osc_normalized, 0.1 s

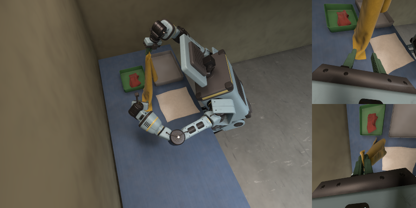R 557 -96 1253, 41 2 -91, -79 -50 -37, 5. L 591 134 998, -14 -75 -64, -98 18 1, 44. Base. Camera 430 939 2179, 5 -55 -83, -100 -3 -4

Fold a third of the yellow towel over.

[0.007, 0.007, 0.011, -0.037, -0.025, 0.107, 1.00, 0.000, 0.000, 0.000, 0.000, 0.000, 0.000, 0.19, 0.000, 0.000, 0.000]
